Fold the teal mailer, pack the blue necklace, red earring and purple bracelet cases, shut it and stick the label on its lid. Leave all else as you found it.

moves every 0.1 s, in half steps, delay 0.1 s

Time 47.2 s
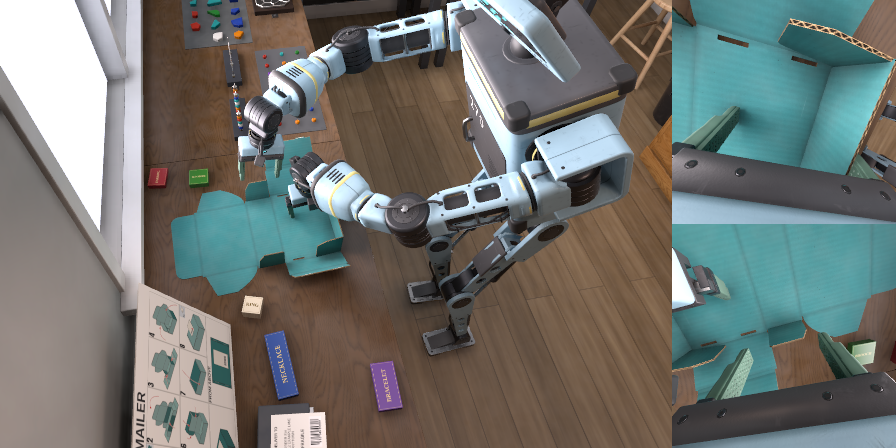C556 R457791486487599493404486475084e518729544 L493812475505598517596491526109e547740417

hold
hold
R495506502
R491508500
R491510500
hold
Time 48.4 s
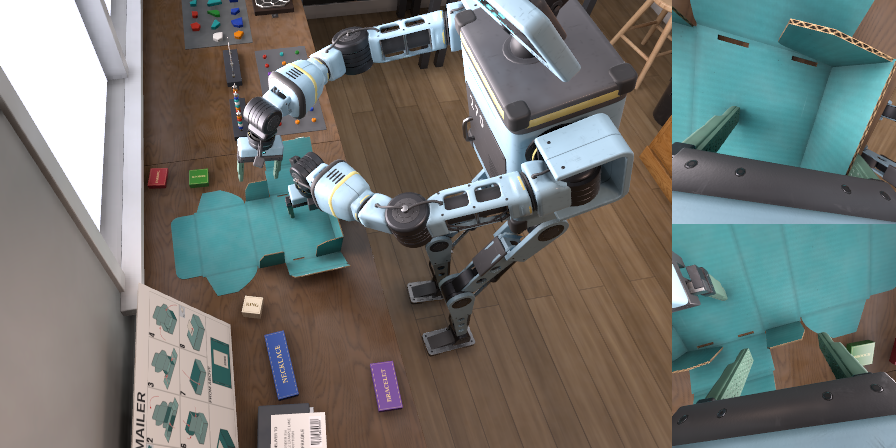C556 R456793486486599493404485475084e518730543 L493812474504598517596491526104e547740417

R480588496497498510500
R487568500499500506494
R501536503
R511506506498500508500
R514490507494500520500
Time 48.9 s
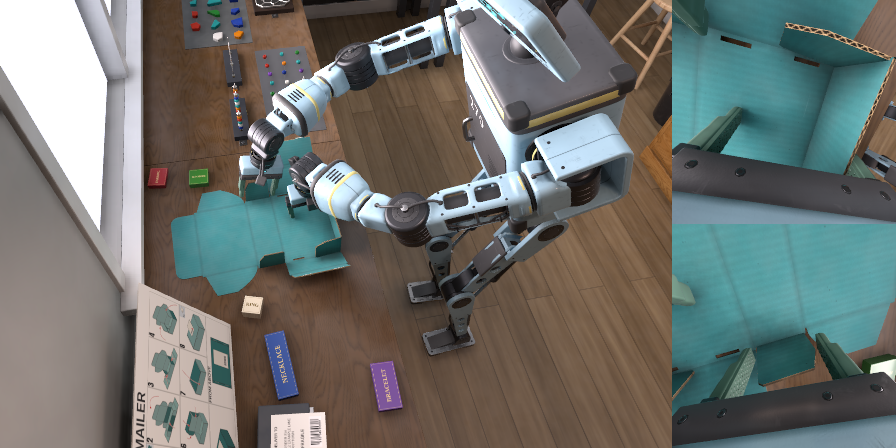C556 R454810485481598492405480474078e521738539 L493812474504598517596491526103e547740417

R518486509494500524500
R523484508493500521500e504498570
R532482508498500508500
R537478511507500488500
R545484513512502473500
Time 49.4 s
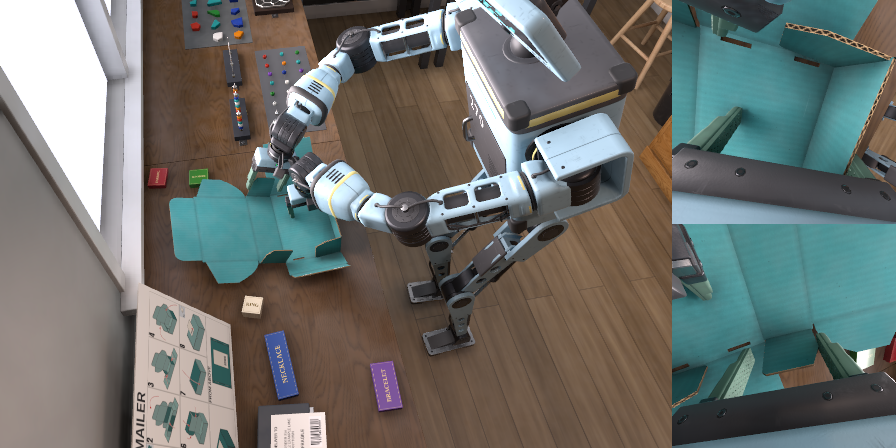C556 R459804487464592487411461476080e522738557 L493812474504598517596491526102e547740417

R548488512515502463500
R549494510515500458500
R546498511513500457500
R545504513513500459503
R544512512511500463503
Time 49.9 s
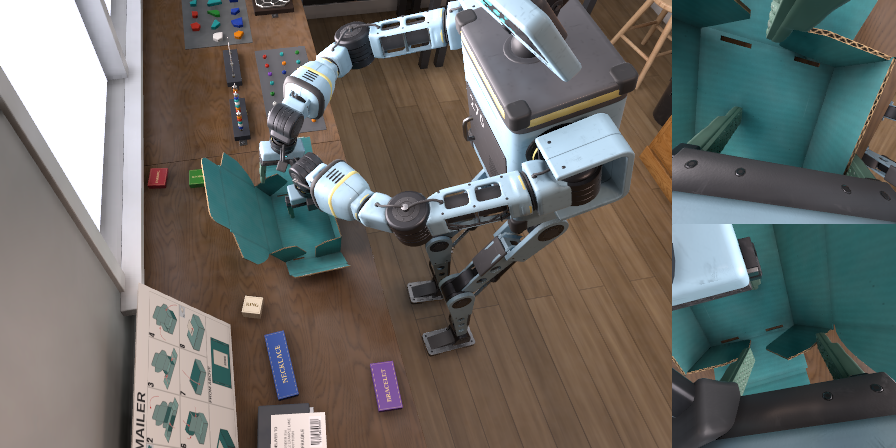C556 R470798490490599497404490474079e519734554 L493812474504598517596491526102e547740417

R537520511507500474500
R528528510502498488500
R519530508500498496500
hold
R503524504504500493503
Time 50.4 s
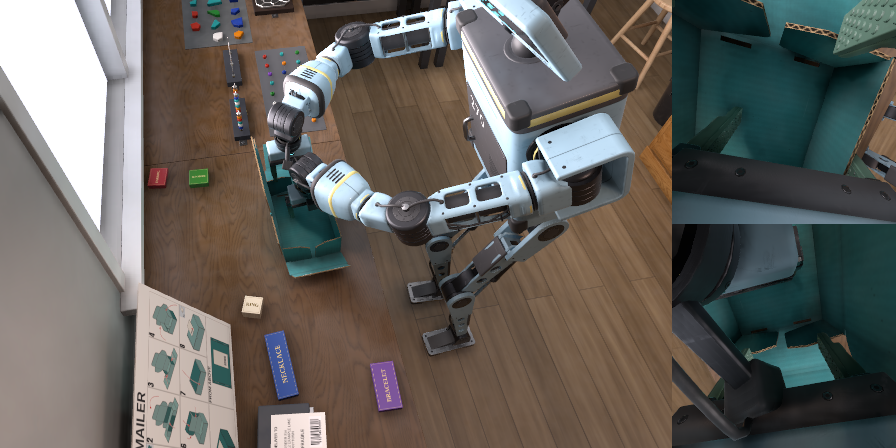C556 R479797492502600500403502474082e520734555 L493812474504598517596491526103e547740417

R499522502502500492500
hold
hold
hold
R499528502501500498496
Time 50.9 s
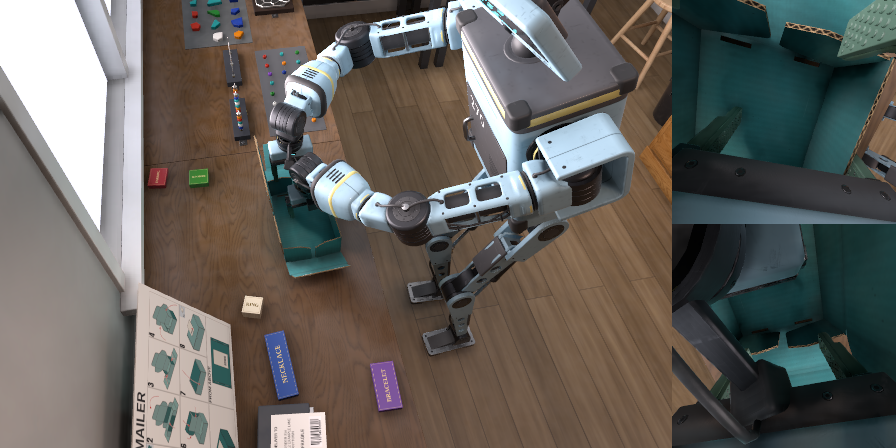C556 R479798492502600500403502474084e520734556 L493812474504598517596491526103e547740417

R497534501501500503487 L504526497
R497534501500498500500 L504506497
R496534498 L504480497
L507440490
R496532500 L509408482503500495460
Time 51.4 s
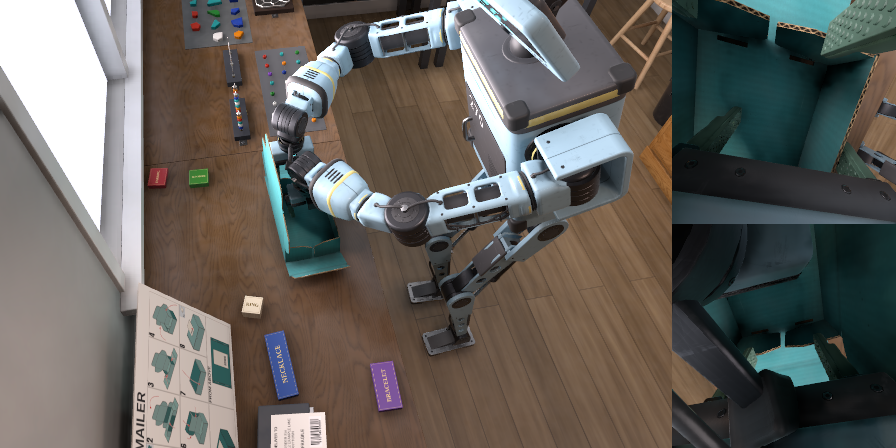C556 R479798491500600500403500474072e520735556 L493809474507598518596488525104e547740417

L511410470501494498460e495458436
L511430463502486501460e501466433
L507456456503476504460
R499530502501500498500 L505474453503468506460
L505484448503464508465
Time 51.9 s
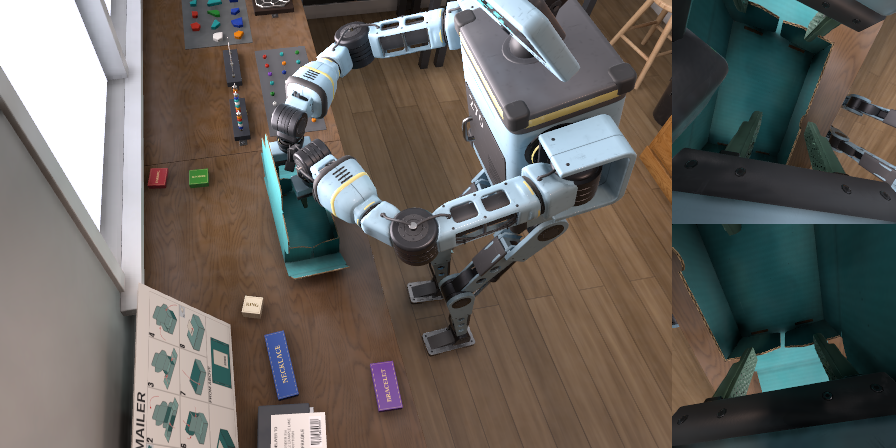C556 R479798491499600500403499474072e520735556 L496789465502598520592490538048e547731400

L503486447502464510500
L503488447503466511500
L505488448504466509500
L504488446503464508500
L504488446503464508500e532492449
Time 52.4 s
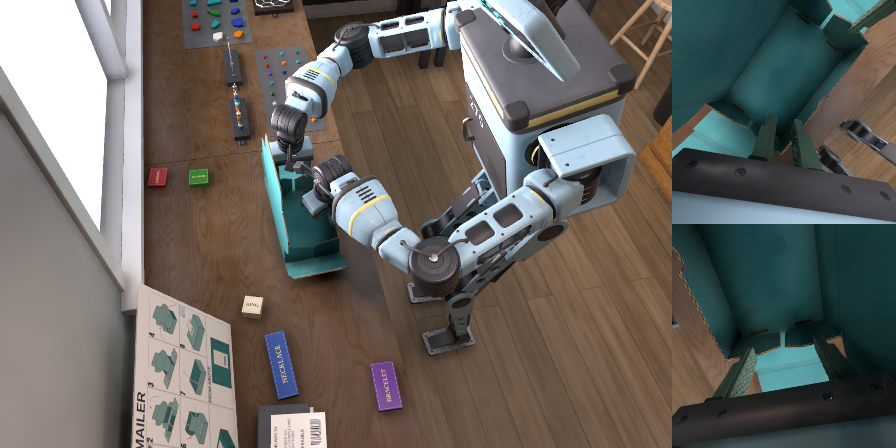C556 R479798491499600500403499474072e520735556 L498784450485597520575497566020e555731382

L504488446503464508500e533490450
L504486446502466510500
L504486446502466510500
L503488443503464511500
L500492444504464509500
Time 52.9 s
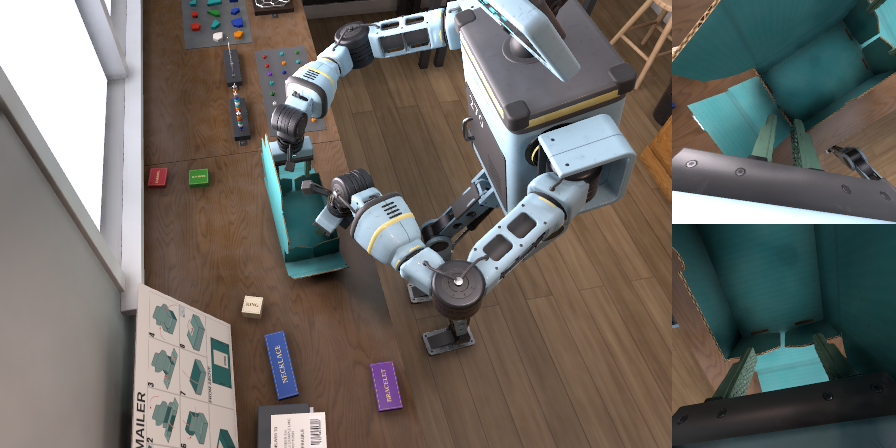C556 R479798491499600500403499474072e520735556 L500779435470594514549502587020e564729369

L499496443503464508500
L497498442502464510500
L497502442502466510500
L495506441502466510500
L492510442502464510500e526500480
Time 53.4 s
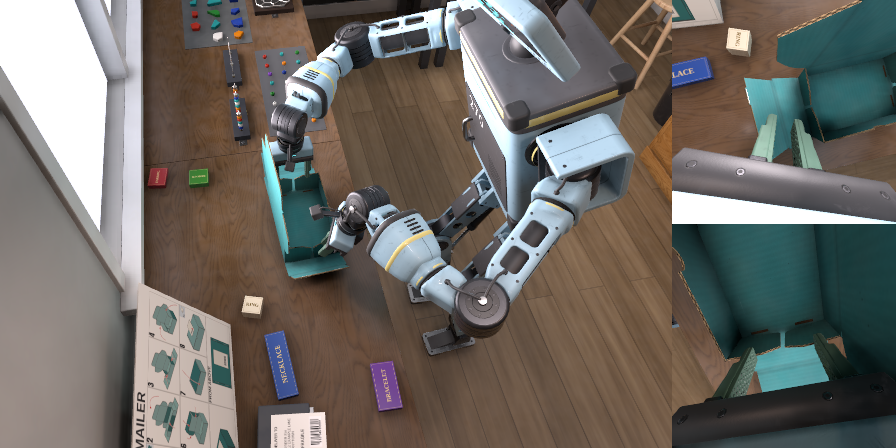C556 R479798491499600500403499474072e520735556 L501778419458590504517503599020e574729360

L491512441502464510500
L491512441502464510500
L490516445503466508500
L491524452503468508500
L492552469501476507500
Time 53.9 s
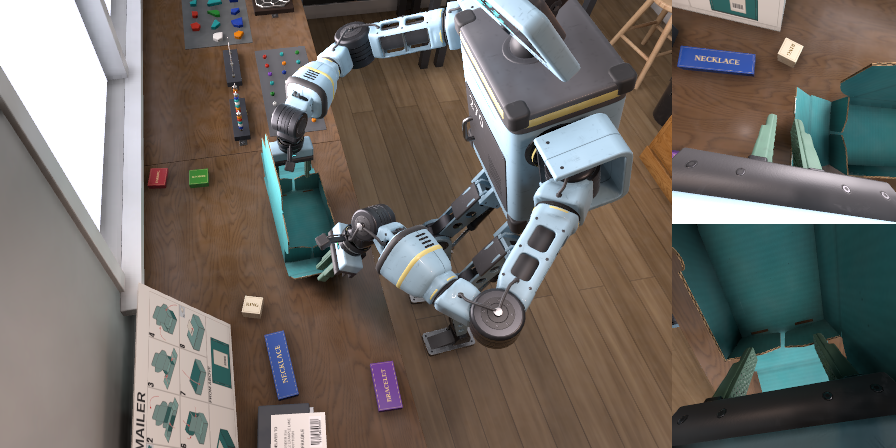C556 R479798491499600500403499474072e520735556 L499781404450586490483501599020e580731355

L491574486500488504500
L492554498
L496520500
hold
hold
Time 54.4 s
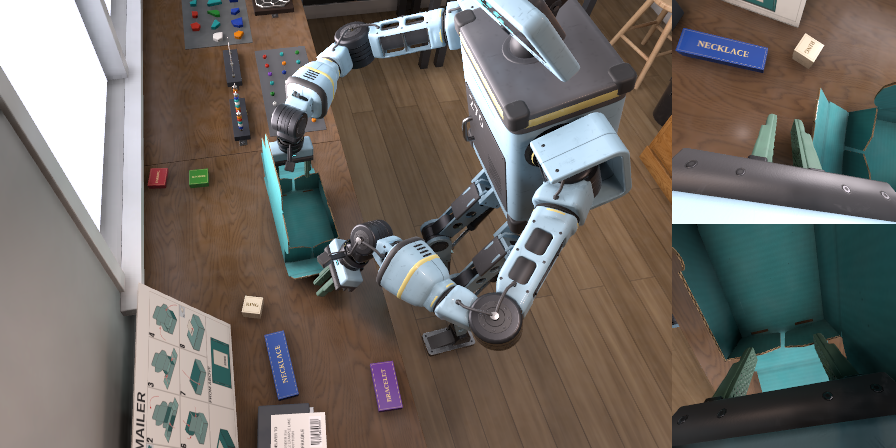C556 R479798491499600500403499474072e520735556 L498791401448585486475500597020e582737356

hold
hold
L494504499
L492506498
hold
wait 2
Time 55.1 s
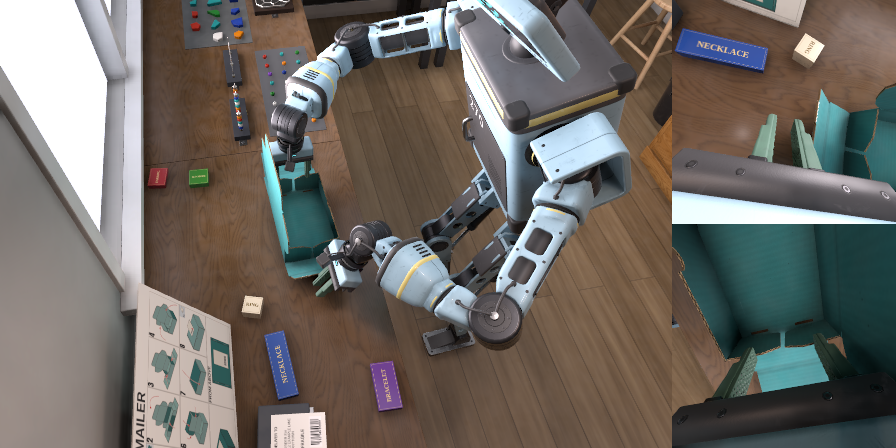C556 R479798491499600500403499474072e520735556 L498792401449585486475500597020e582737356

L484502517501498498503e481498510
L473496533501500498525e466500521
Re502504496 L471478550500500500500e460498529
L477462560500500500528e456494531
L479460561
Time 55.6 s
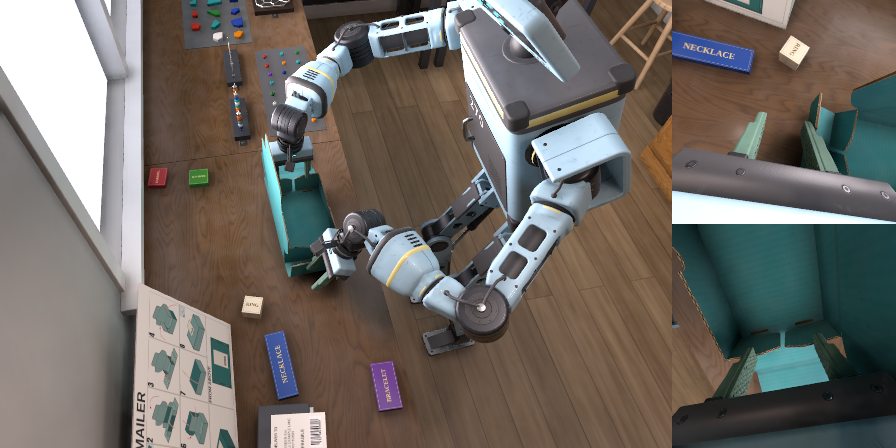C556 R479798491499600500403499474072e520735556 L494788409449585486474500597052e576737360

L481474558500500500526
L480486555
L482492551
R499530502 L482500551
L481510553
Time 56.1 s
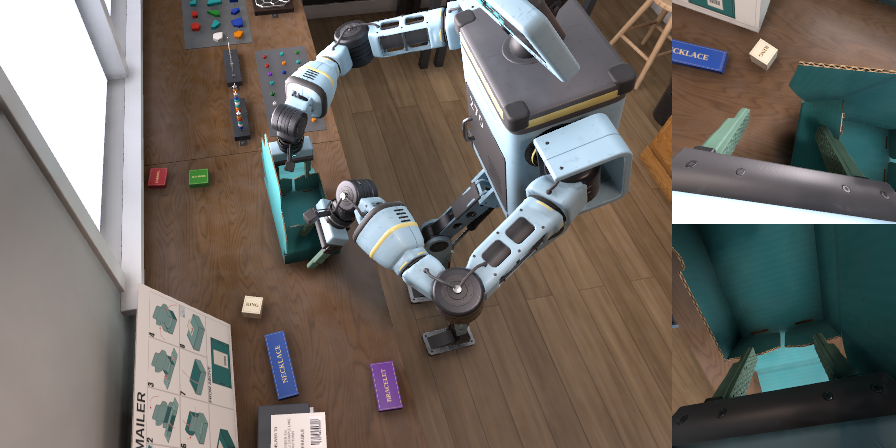C556 R479798491499600500403499474072e520734556 L490782424449585486474500597085e566736370

L483520550e472506540
L487526543
L489536530
L491550522500502500496
L494558511
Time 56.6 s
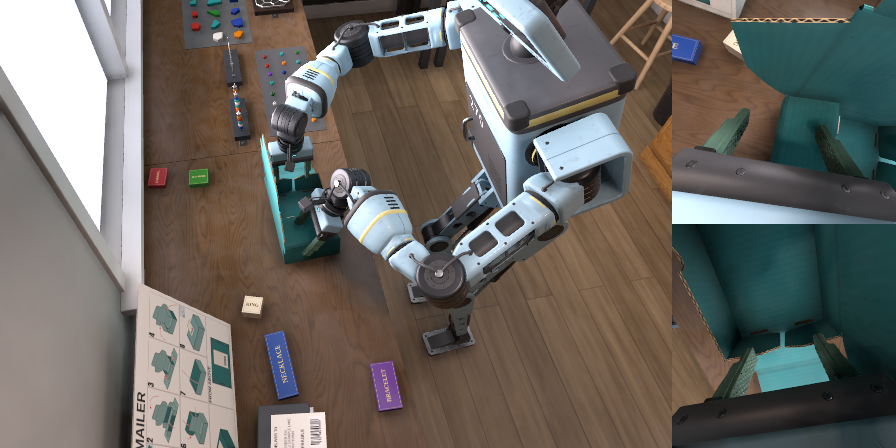C556 R479798491499600500403499474073e520734556 L487788434448585486474500597084e560739379

L497562501501500498482
L499556497
L500550491499500497473
L499544493
L497536492498500499471e501506503
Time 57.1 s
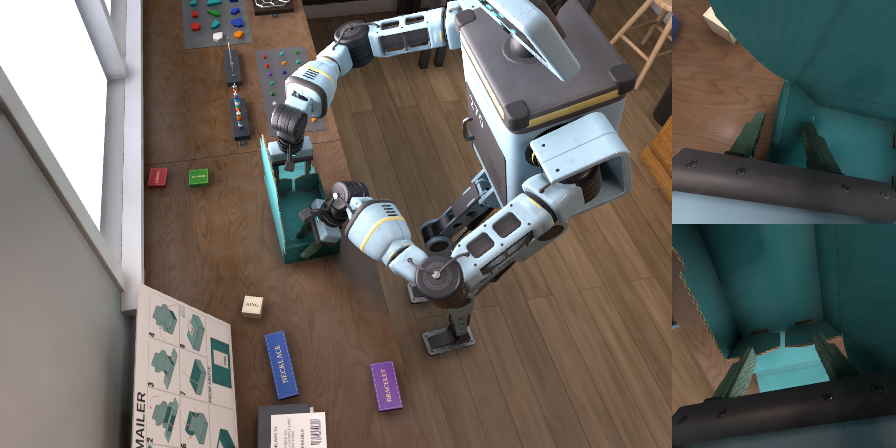C556 R479798491499600500403499474073e520734556 L487801436448585487475499597042e562746382

L498530495
L498524495499500497474
L499518493
L497514496
hold
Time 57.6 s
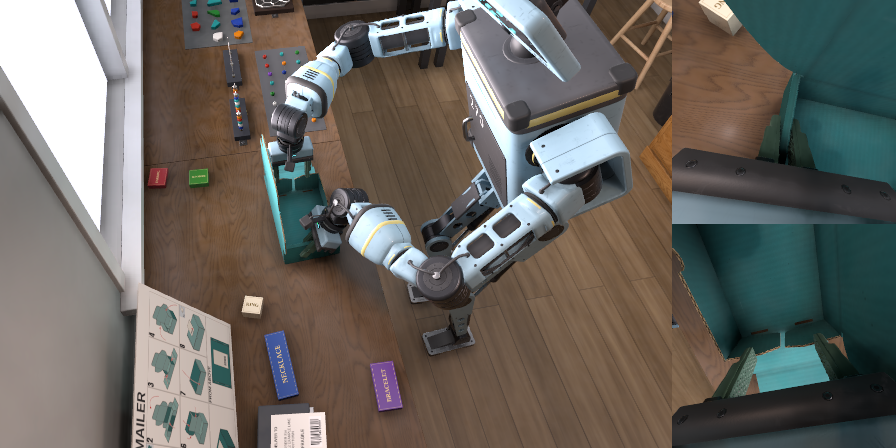C556 R479798491499600500403499474073e520734556 L487805435448584487475499597011e562747383

hold
L496514498
hold
hold
hold
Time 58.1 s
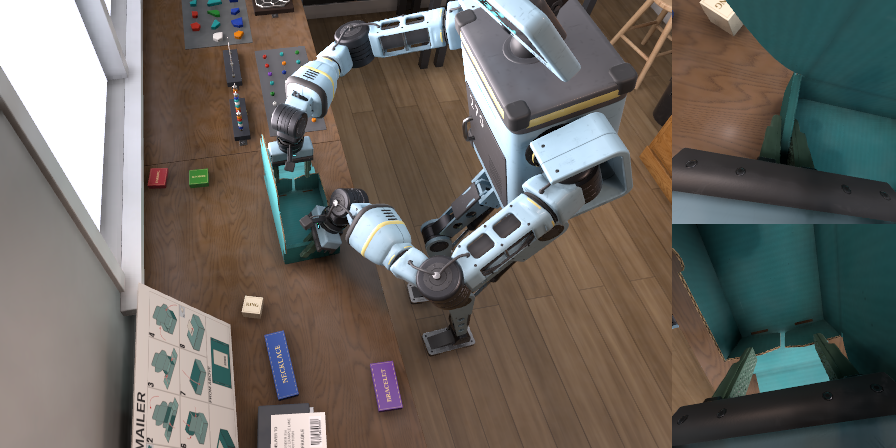C556 R479798491499600500403499474073e520734556 L487806435448585487474500597009e562747383

hold
hold
hold
hold
hold
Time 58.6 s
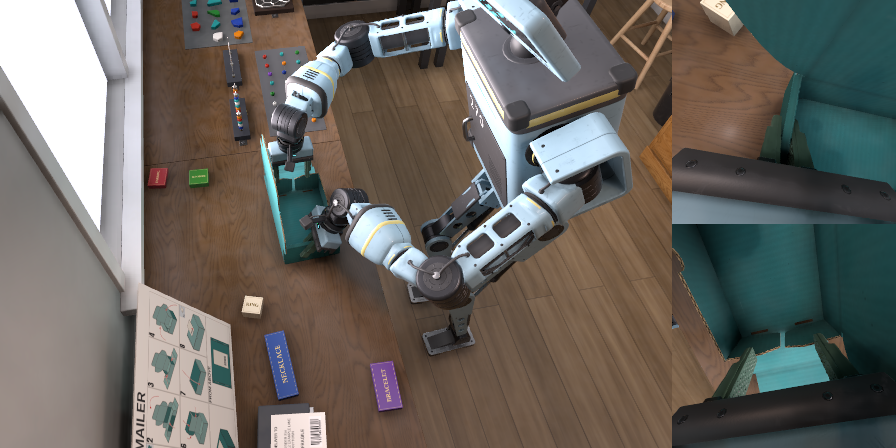C556 R479798491499600500403499474073e520734556 L487806435448585486474500597009e562747383

hold
L498514490493496496511
L500516482488492496500
L499524484490494497500
L498530490
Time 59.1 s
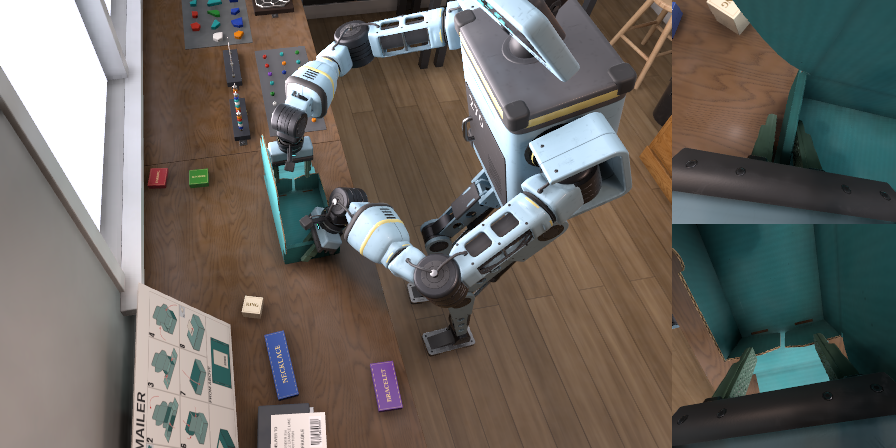C556 R479798491499600499403499474073e520734556 L487807434450584481472505596021e562748384

L498536490
L498538490
L498548490
L498552490
L497550489
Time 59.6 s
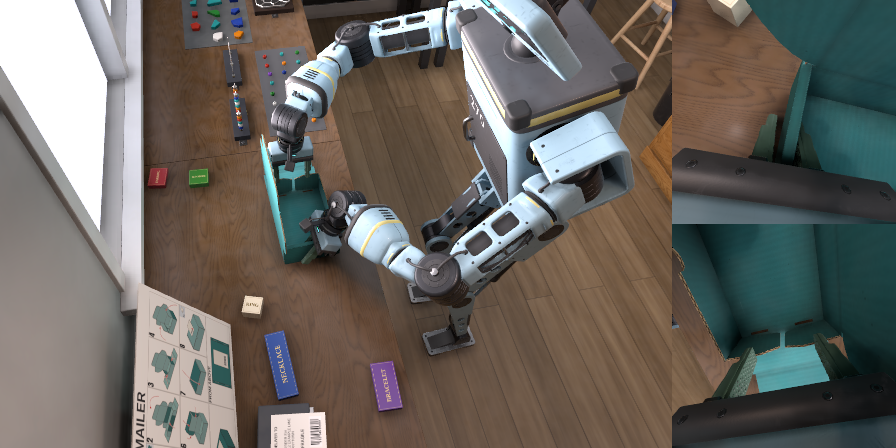C556 R479798491499600499403499474073e520734556 L488811434451585481472505596020e562749386

hold
hold
R499528502501502498500 L495542488494498506489
R499512502496514500500 L491526495496500507500
R501494503491526504500 L489510503498502508500e500502500
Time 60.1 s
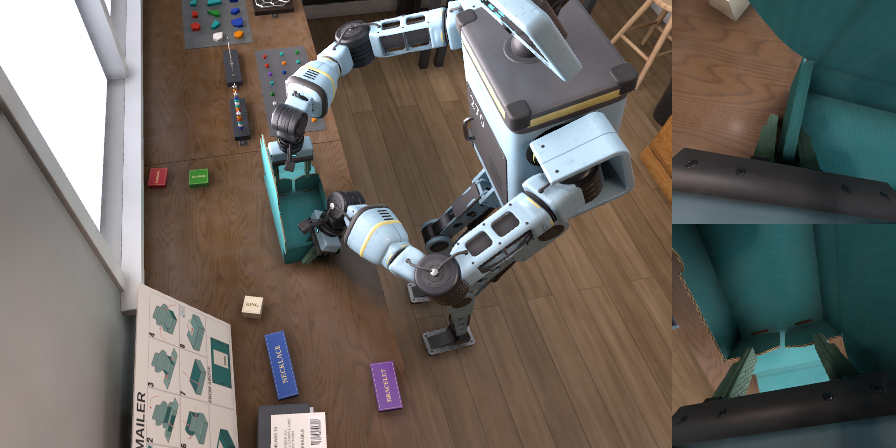C556 R479798491499600499403499476073e520734556 L488811434453587484473503596012e562750386

R498476504489534508500 L490508502
R496464507487534507460 L491508500495498509500
R496464516487534507460
R497476523488534505460
R496484529488532505467
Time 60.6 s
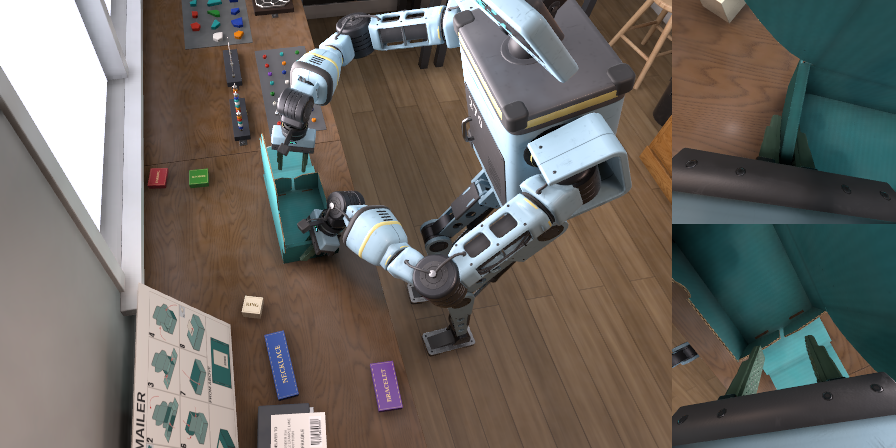C556 R479791494491599490401492507045e521734565 L487811435451586486473501596010e562749385

R495488536488532505500
R495492540488532505500
R494494542487534507500
R492496541487534507500
R489496542490532506500
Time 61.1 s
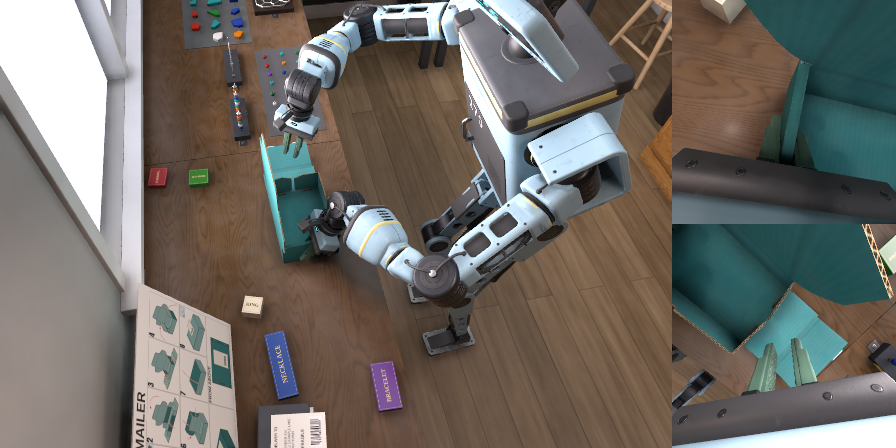C556 R477787504481597483408489538020e526734579 L487811435451586485473501596010e562749385

R486500540490532506500
R484504539488534505500e522498536
R482508538488534505500
R478508538487532507500
R478512538487532507500
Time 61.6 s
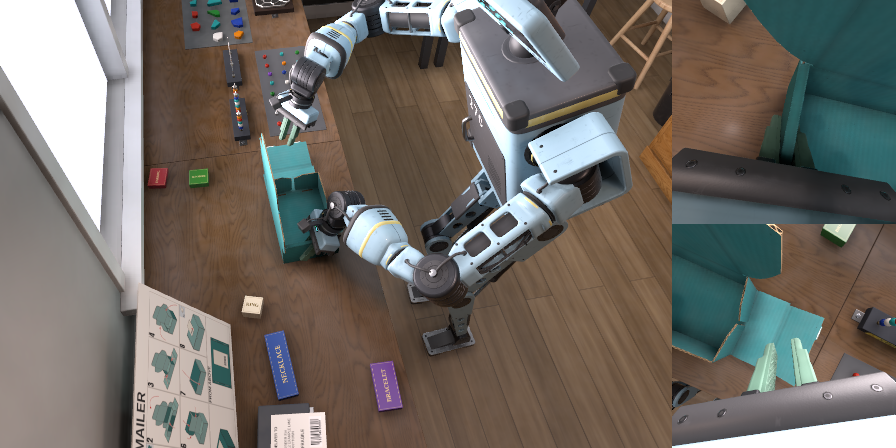C556 R473786515469593481426489566020e532734589 L487811435451586485473501596010e562749385

R476516537490532506500
R474518536490534506500
R472518535487534507500
R472518535487532507500
R472518535488532505500
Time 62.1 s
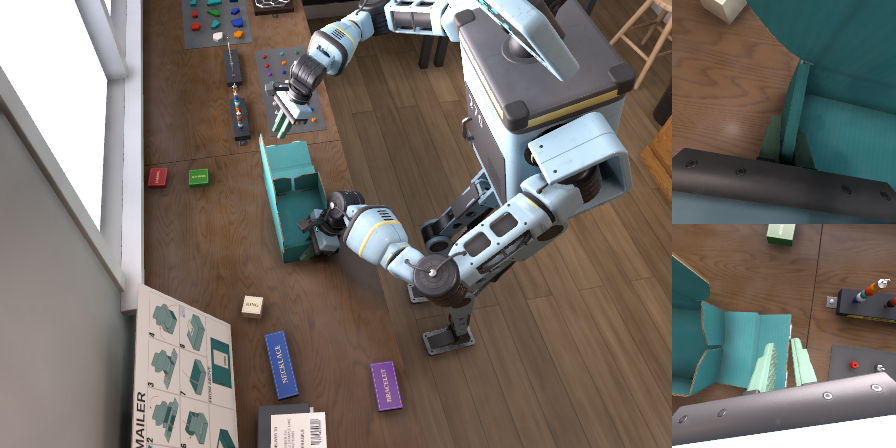C556 R466790525457589482450494586020e538737595 L487811435451586485473501596010e562749385

R474520532488534505500
R478530525490532506500
R484554514493520505500
R489574503496510503500e504526488
R496554500 L497514496
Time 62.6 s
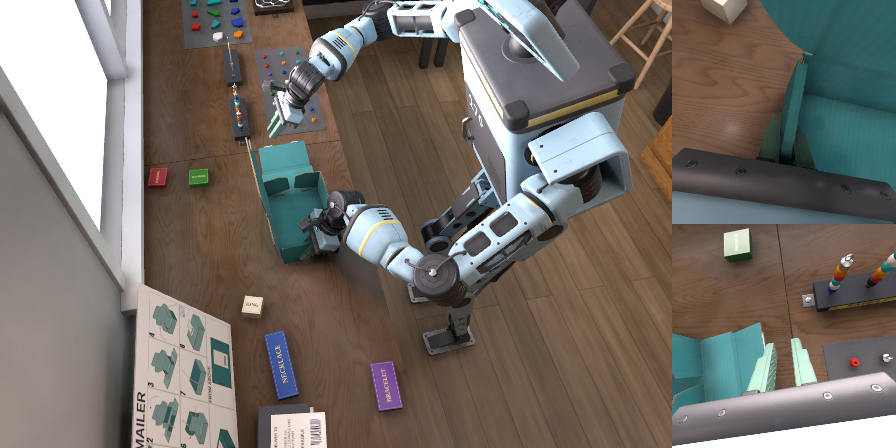C556 R461800532449585486473500596020e541742596 L487810435451586485473501596010e562749385

hold
R498502499
hold
R498504499500500500503
R500508491
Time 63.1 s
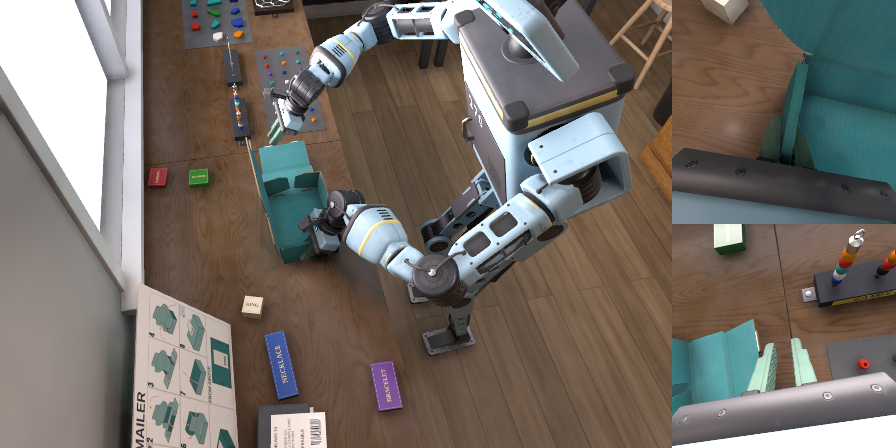C556 R461804531449585486474500597020e541744595 L487810435451586484473502596010e562749385

R500514478
R502500467
R507470461501498498503
R509444453
R511436449500500500520
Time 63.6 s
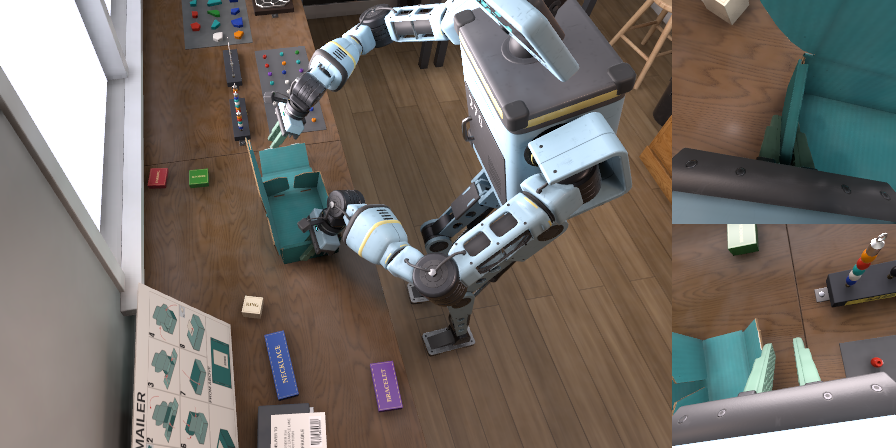C556 R462800525449585487474500597024e539745592 L487810435451586484472502596010e562749385

R513442446
R513452446500500500526
R513464446
R513472446501500498527
R512482443e478498464
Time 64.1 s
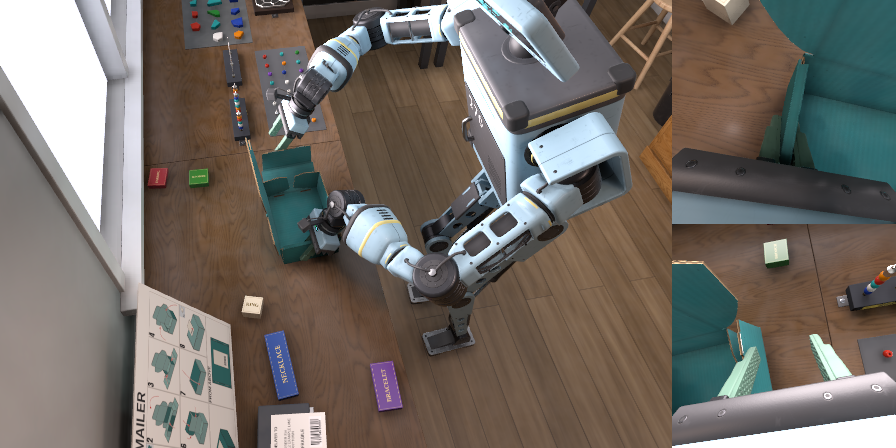C556 R466786511448585487475500597071e534743586 L487810435451586484472502596010e562749385

R512490447e482498466
R511498449
R511506445
R512514447
R510520455
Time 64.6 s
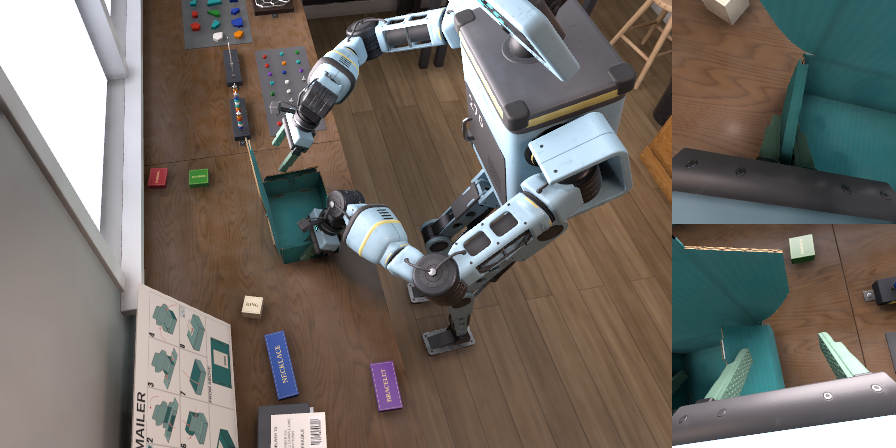C556 R470785496449585487474500597085e529744575 L487810435451586484472502596010e562749385

R507534465
R505546473500498500495
R502554483
R500560496498500499479
R498556504e509516500
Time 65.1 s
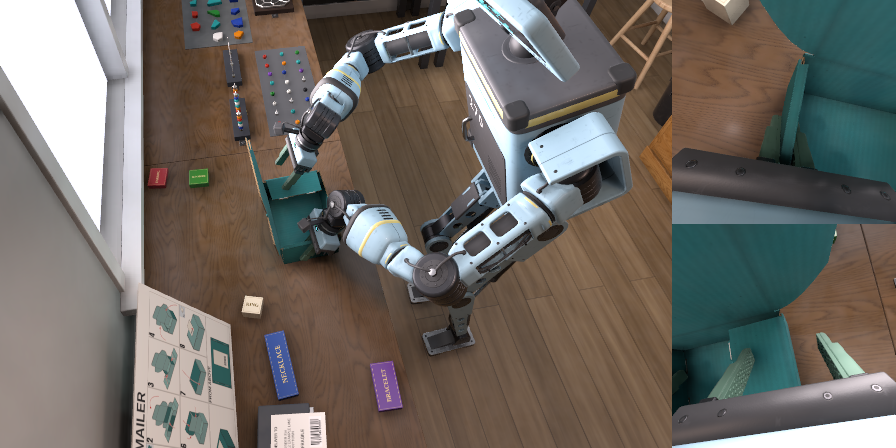C556 R472795489449585486474500597073e529749568 L487810435451586484472502596010e562749385

R497550505500500500474
R497544505
R495538509503500499472
R497528505
R496522503501500498474
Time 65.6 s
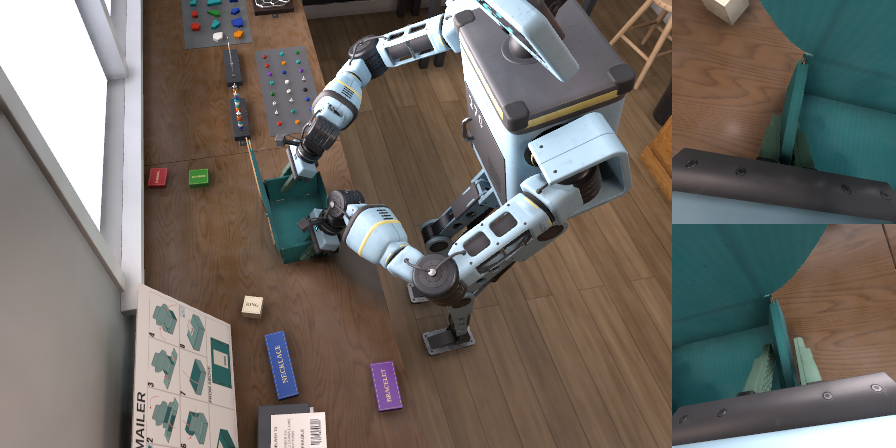C556 R471806489448584486474500597021e532753567 L487810435451586484472502596010e562749385

R496516503
R496516507
R498518504
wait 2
R494518511506506501510 L496514491494500503509
R493522517512510502500 L495514484490498502500
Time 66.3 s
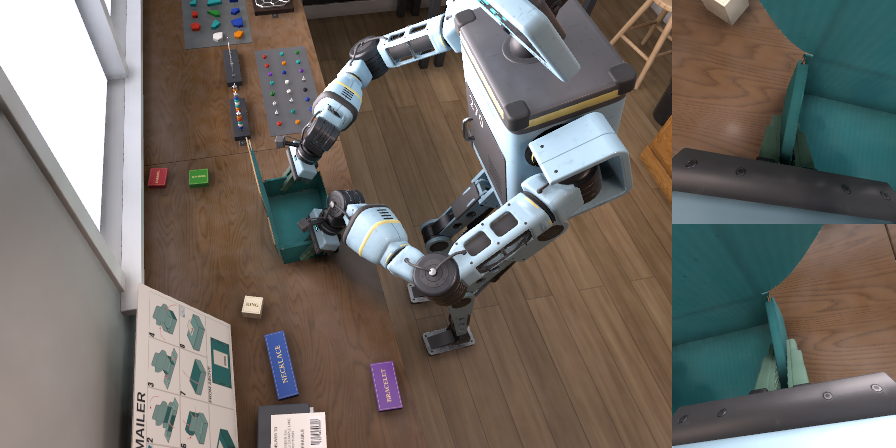C556 R471807490449584486474500596008e532754567 L487810435451586484472502596010e562749386

R492530516511508501500 L495514484
R494528508 L494514486
R495536509 L496522486496498503500
R495540509 L497532489
R495548509 L497542489
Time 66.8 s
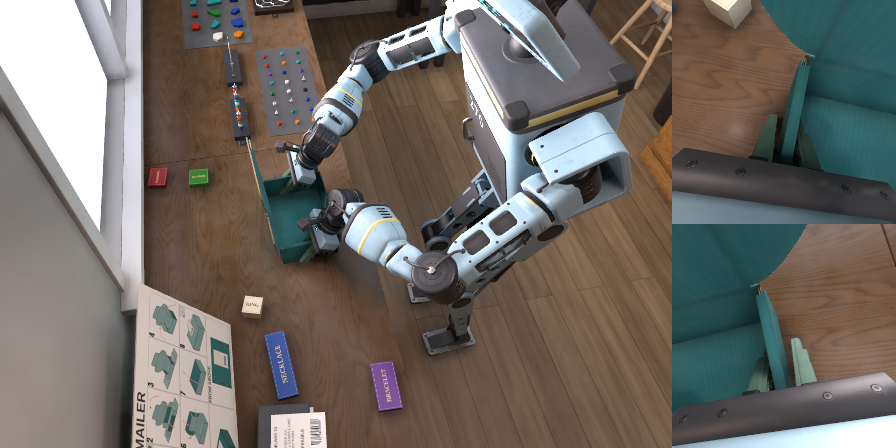C556 R471811491447584491477496597019e533756565 L487810434451585481471505596020e561749387

R495554509 L497548489
L497548489
hold
hold
R492542507502502510515 L493540487494500506515
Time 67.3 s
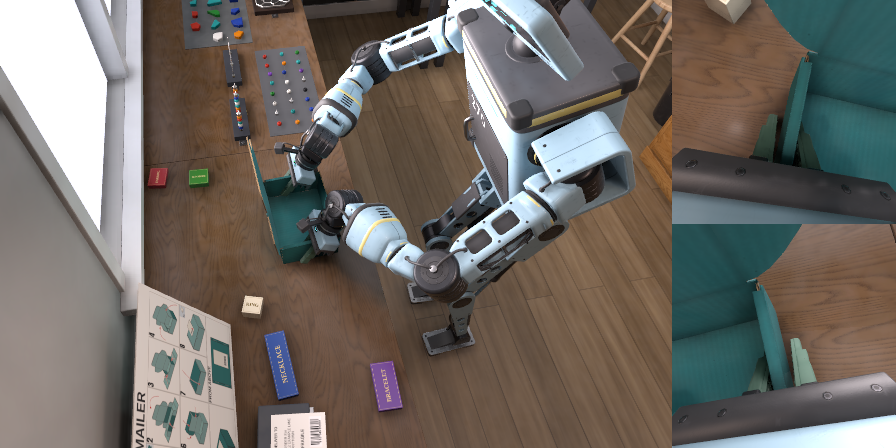C556 R472813491451587492477496597019e533756563 L487811434453587482472504596019e561749387

R493516501498498508500e503504511 L491512495498502508500
R495488493494496508500e500494518 L488484501501504512500
R495482493493498510500 L487480502
L489484499499500511500
R498494499
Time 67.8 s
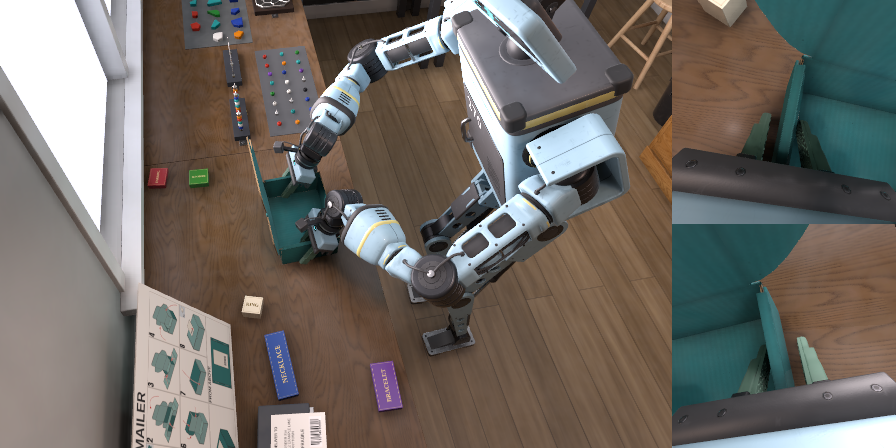C556 R471811490451586489475498597034e532755565 L486809435451586485473502596034e561749385

hold
hold
hold
L504504502
R506504501 L506506501
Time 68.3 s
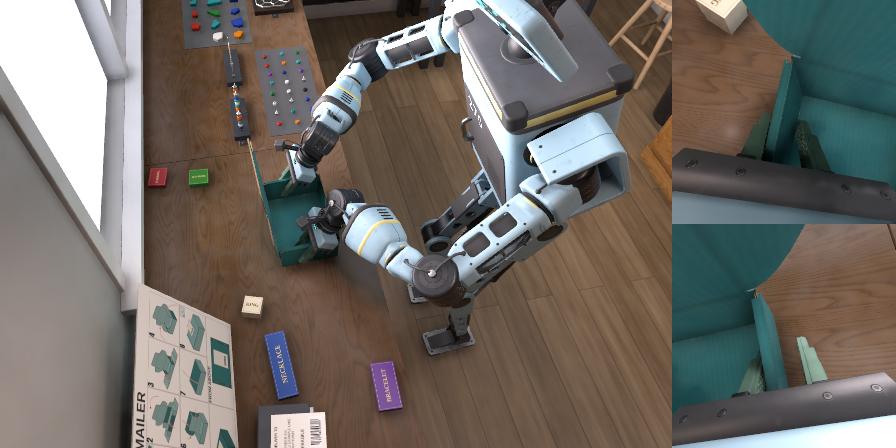C556 R471810490448585488475499597034e532755566 L485808435449585484473502596034e562749385

R506504501
hold
hold
R498504495504502500485 L502502483495498497490
R497502492508506502500 L502502470492496498490
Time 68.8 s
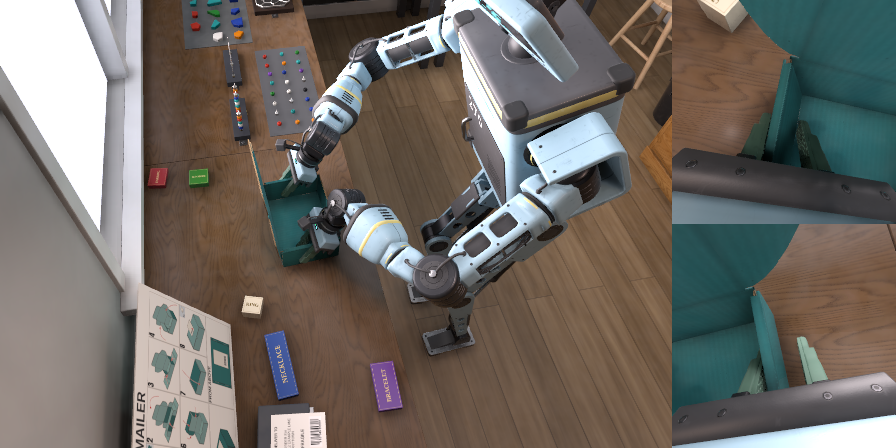C556 R472810490448585488475499597034e532755566 L486808435449585484473502596034e562749385

R496500498508506502500 L502502471494496499490
R497504505 L503504481496498498495
R496514512 L503512490e499498497
R495524513 L502524492e500502500
R495534513 L501532494
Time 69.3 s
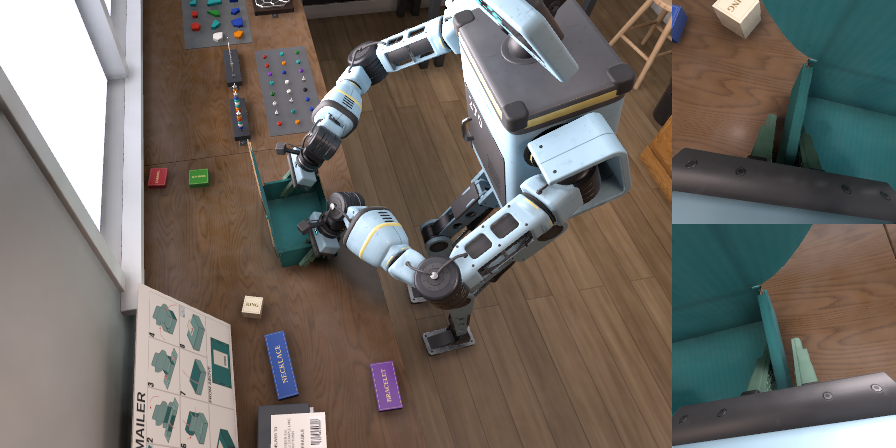C556 R471810488447584492477495597020e532755563 L486809430450585481472505596021e562748383

R497542514503502499500 L502540492
R497550514 L502548492
R497556514 L502554492
R497556514 L500554491
hold
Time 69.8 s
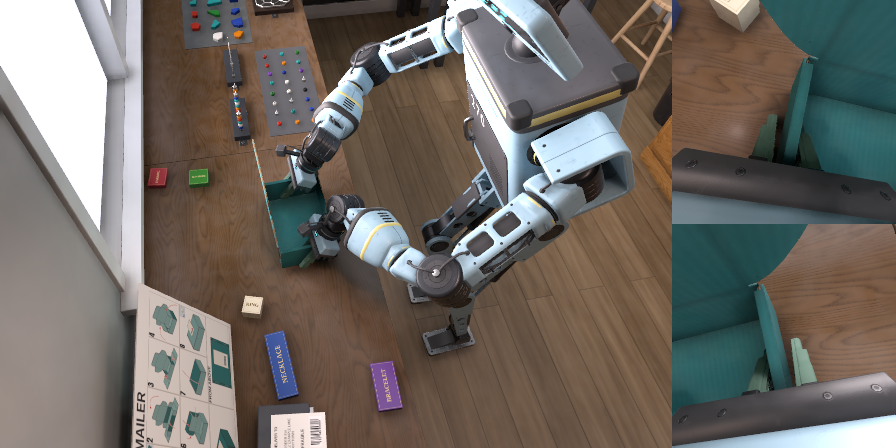C556 R471812488448585491477496597019e532756562 L487811431451585482471504596020e562749385

hold
R493552514 L497548489
hold
hold
R492532511500502509500 L495528493494500511500
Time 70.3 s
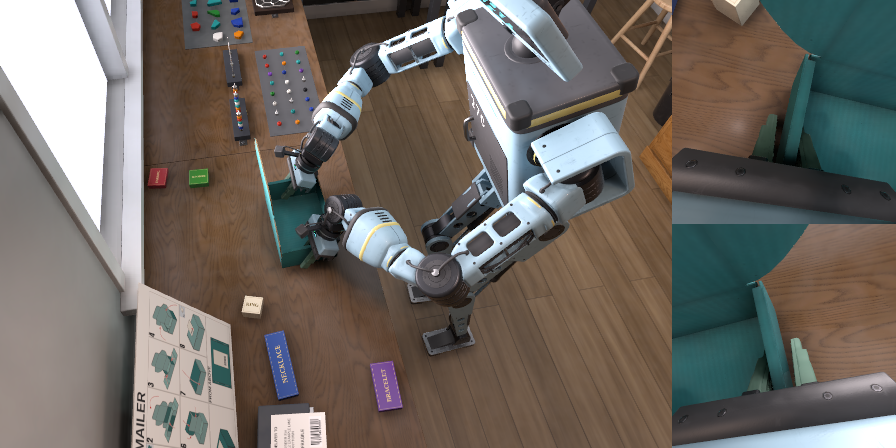C556 R472813488451587492477496597019e532756561 L487812431454587482472504596020e562749385

R492514507498500508515 L494510494496502512515
R493496501495498509500 L492494503500504513500
R494484494494496511500e501492514 L491482509502504513500
R497484494 L491482509
R500490496495498504500
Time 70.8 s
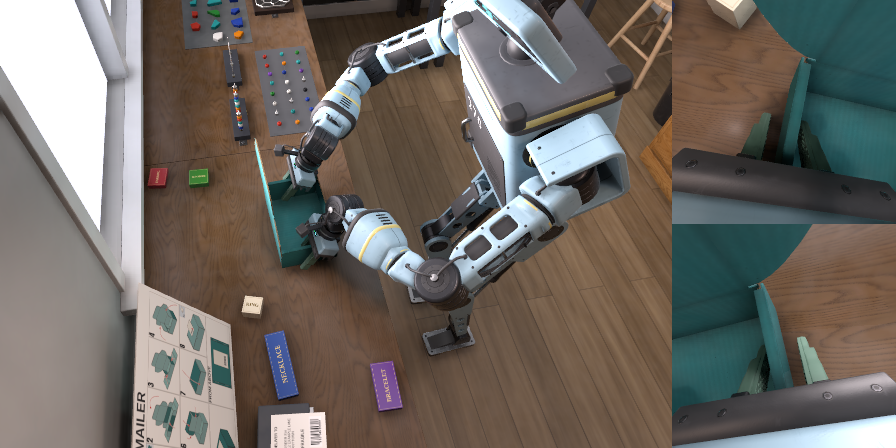C556 R472812488450586490476497597034e531756563 L486810432452586485473502596035e562749383

hold
R500504500499500502500
hold
hold
hold
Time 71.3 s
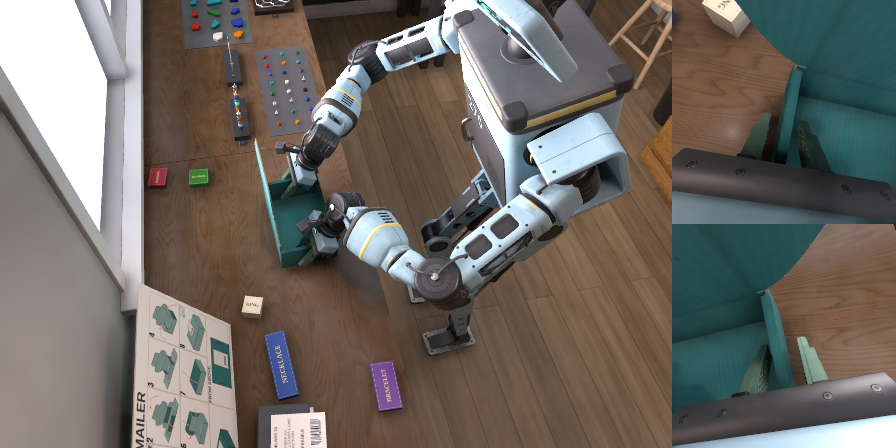C556 R471810487448585488475499597034e532755564 L486808432449585485474501596035e563748383

hold
hold
L502506501
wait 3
R517472502 L516472504e499484488
R534442504 L529442509e500474478
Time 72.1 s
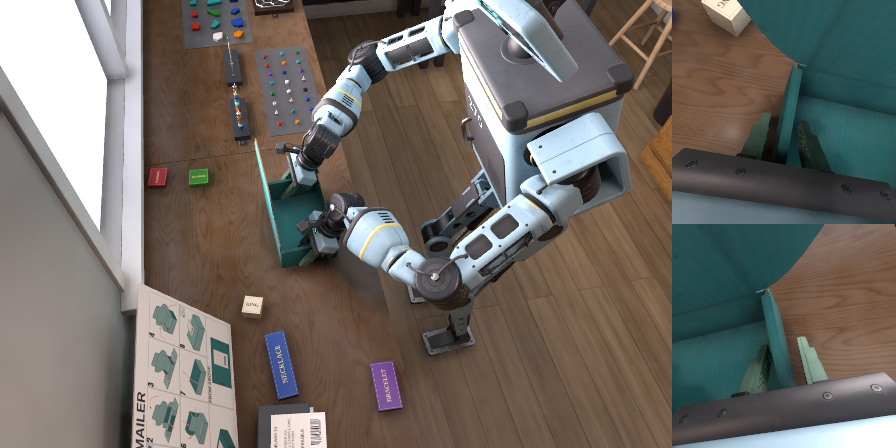C556 R472810487448585488475498597034e532755564 L486808432449585485474502596035e563748383

R542426506 L539426512e501472476
R544434512501498498500 L545434510499502497500
R535448516506486497500 L540444496497514494500
R525466522511472492500 L536460483494526490500
R516474525514464491500 L532474469493532487500
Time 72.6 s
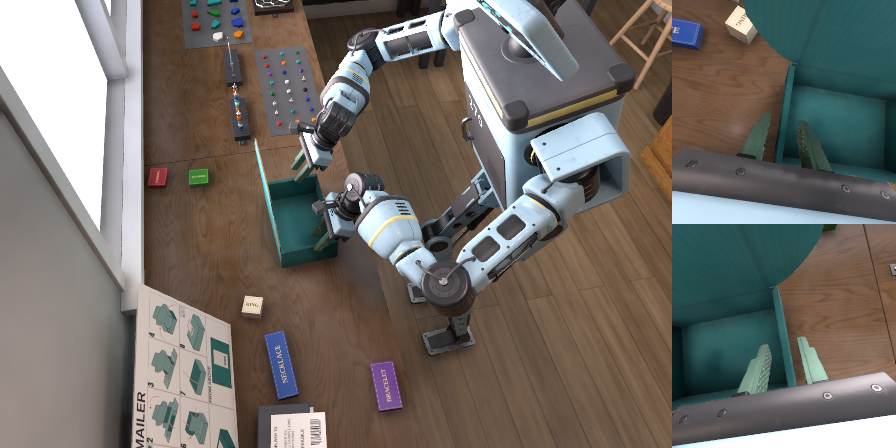C556 R482792490450586487468496595034e531750571 L497790433450586487481504598035e563741376

R516472525514464491500 L532482460493532487500
R516472525512464490500 L529488454493532487500
R514472525512464490500 L528492451494534486500
R513472527512466490500 L526494450496534486500
R513472527514466491500 L526494450495532488500
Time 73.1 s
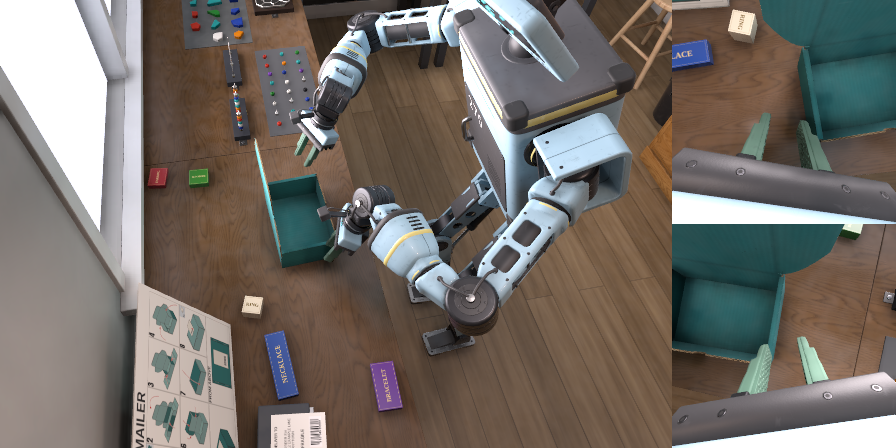C556 R486784497463591482438490578034e530741580 L505786422458591497513510599035e572734363

R514470525514464491500 L529496450493532487500e536468462
R514470525512464490500 L529498450493532487500
R513472527512464490500e497466519 L527498449493534487500
R513472527514466491500 L527500449493534487500
R513470527514466491500 L530502448493532487500
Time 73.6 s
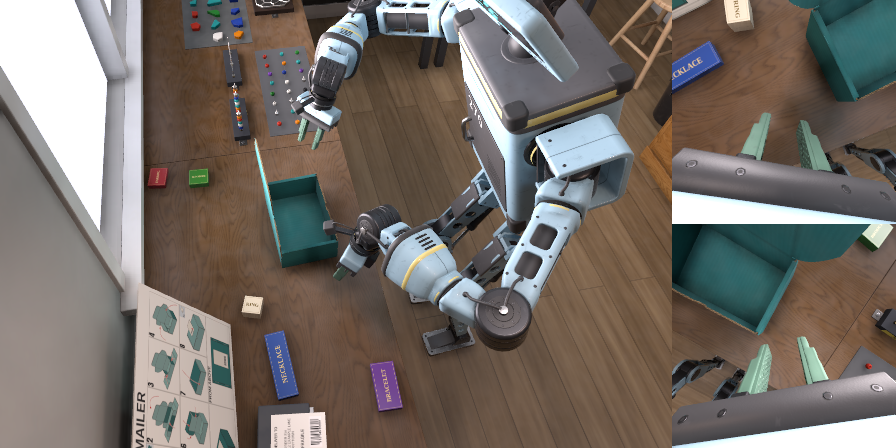C556 R489776504476596483415488551034e529733585 L512784408468595503544512589035e582726353

R513470527512464490500 L530504448493532487500
R513470527511464492500 L528504447493534487500
R512472529513466493500 L527506449493534487540
R514472530514464491500 L529510450493532487500
R513470527514464491500 L529512450492532489500
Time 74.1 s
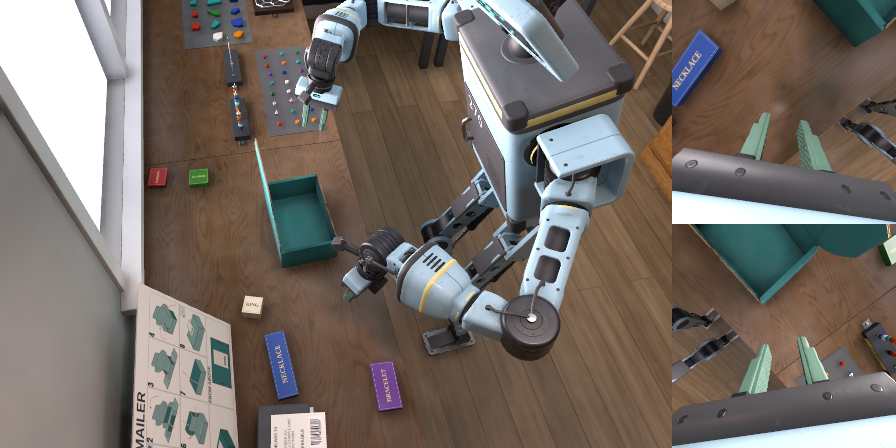C556 R493768512488599488402491519034e529726589 L520785394481598505571510570043e591722347

R512470529514466491500 L527514449492534489500
R512470529514466491500 L527514449493534487500
R512470529512464490500 L527518449493532487500
R510472528511468492500 L529520450493532487500
R506482519507480495500 L529520450493534487500
